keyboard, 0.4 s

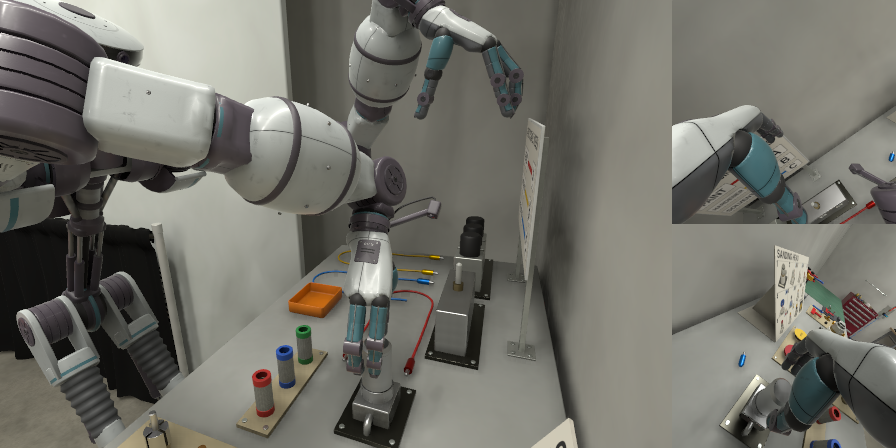R 45 340 493, 0 100 1, -29 1 -96, 77, tips 22 10 154, 30 106 155, 6 108 154. L 217 2 669, 0 100 0, -88 0 47, 119, tips 22 14 152, 30 -130 154, 6 -130 154. Base. Camera 1334, -1 29 96, 100 4 0

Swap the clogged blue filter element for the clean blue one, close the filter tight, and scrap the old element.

R> f16 e24 x1 thumb 0 -7 0 index 0 4 0
